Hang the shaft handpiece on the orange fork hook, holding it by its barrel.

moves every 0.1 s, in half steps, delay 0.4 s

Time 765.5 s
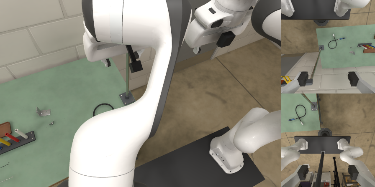C559 R561608361500600500591500542080e647620324 L492607342500600500409500458080e488620248

hold
L496510500
L487526499500502500492
L476548497500506500500
L467566493500512500494
L459582493500520500500
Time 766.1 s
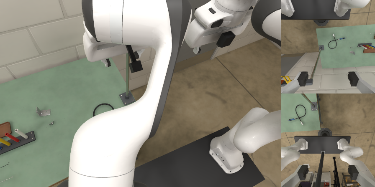C559 R561608361500600500591500542080e647620324 L492608342500600500409500458080e488620248

L455588493502528501494
L455592493503530499500
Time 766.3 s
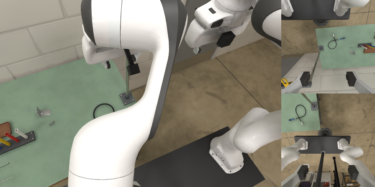C559 R561608361500600500591500542080e647620324 L490612342500600500409500460072e488620246

L456592491503532499495
L456592491502532501500
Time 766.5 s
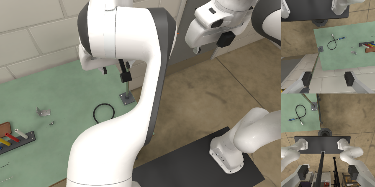C559 R562608361500600500591500542080e647620324 L486620341500600499406500465066e488621240

L455590493502532501494
L455590493502532501500
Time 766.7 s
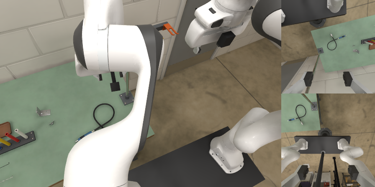C559 R561608361500600500591500542080e647620324 L481630340500600499403500476060e487622234

L455592493500532500494
L455592493502532501500
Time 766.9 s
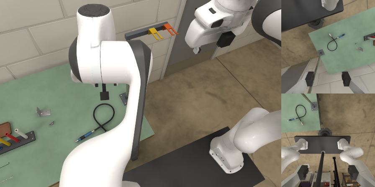C559 R561608361500600500591500542080e647620324 L477638340500600500401500485055e486624229

L455592493502532501497
L456592491502532501500
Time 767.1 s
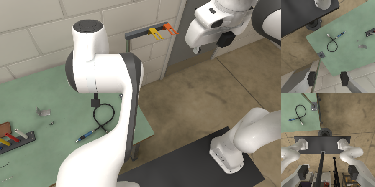C559 R561608361500600500591500542080e647620324 L471651339500600500400500501049e485625225

L457594494502532501500e478508486
L457592494502532501500
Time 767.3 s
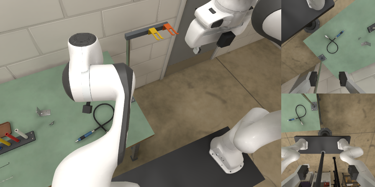C559 R562608361500600500591500542080e647620324 L466661338500600499401500514043e484626222

L458594492500532500500
L461594494500532500500
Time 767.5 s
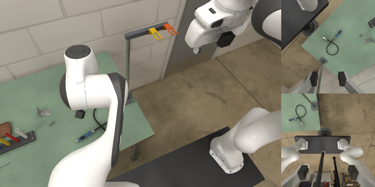C559 R561608361500600500591500542080e647620324 L461671337500600499403500526040e482627220

L461596494502532501500
L464596494503532499500
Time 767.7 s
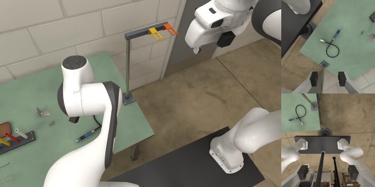C559 R561608361500600500591500542080e647620324 L456682336500600499408500538040e480628219

L465596495503532499500
L467598496502532501500
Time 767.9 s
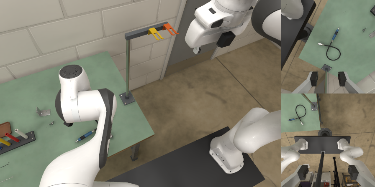C559 R562608361500600500591500542080e647620324 L452692335500600499413501549040e478628219

L470600495502530501500
L474600496502522501500
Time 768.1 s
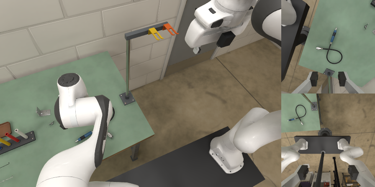C559 R561608361500600500591500542080e647620324 L447703335500600499420501560040e477627220

L479600496502514501500
L483598497
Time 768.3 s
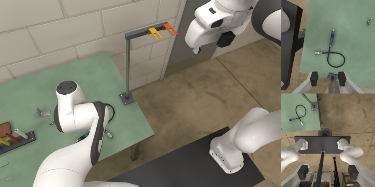C559 R561608361500600500591500542080e647620324 L443714334501600500428501570040e475626223

L487592499
L491574499501500503500
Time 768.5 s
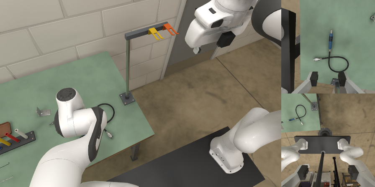C559 R561608361500600500591500542080e647620324 L440725334501600500436501577040e473624229

L496552500
L498528499
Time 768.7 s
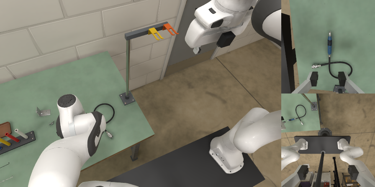C559 R561608361500600500591500542080e647620324 L438736333501600500440501580040e472622237

hold
hold
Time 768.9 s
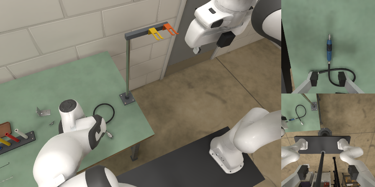C559 R561608361500600500591500542080e647620324 L437746333501600500440501580040e471621247

L500500500
hold
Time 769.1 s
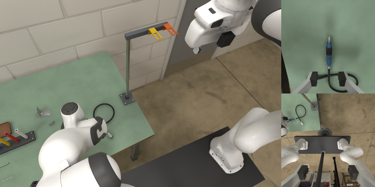C559 R561608361500600500591500542080e647620324 L437749333500600500440500580040e471621254

L497508501
L497520501
L497538501
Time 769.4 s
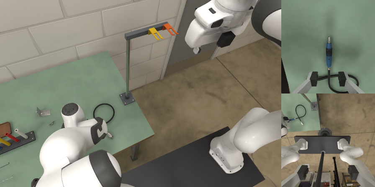C559 R562608361500600500591500542080e647620324 L437751333500600500440500580040e471621255

L496554500
L496560500
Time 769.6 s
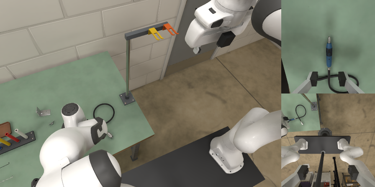C559 R561608361500600500591500542080e647620324 L437751333500600500440500580040e471621255

L497554501500500500500
L497542501
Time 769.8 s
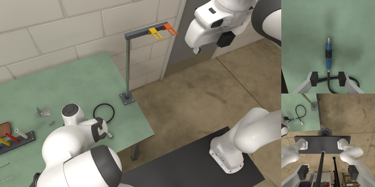C559 R561608361500600500591500542080e647620324 L436754333500600500440500580040e471621258

L498530499
L501518498
